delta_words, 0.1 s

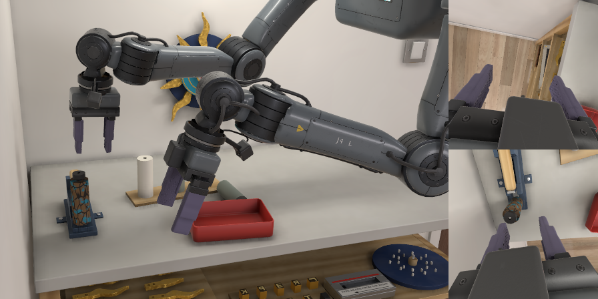R -263 412 1093, -9 100 4, 93 7 37, 50. L -70 424 826, -34 93 -12, -32 0 95, 94. Base. Camera 609, 1 35 94, 100 -3 0

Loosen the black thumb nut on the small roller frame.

R left 18 up 3 near 15 tipnear 2 cw 16 tipright 3 L right 0
